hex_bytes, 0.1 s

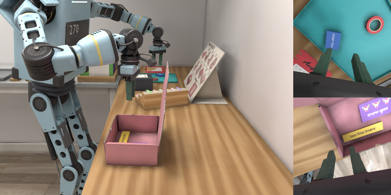R -57 332 1036, -1 100 0, -19 0 -98, 30. L 75 400 1962, -1 100 -1, -81 -1 -59, 43. Base. Camera 494, 0 31 95, 100 -1 0

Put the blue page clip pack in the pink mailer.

800800800800800800B977DF7D180D8008008009D0800800800
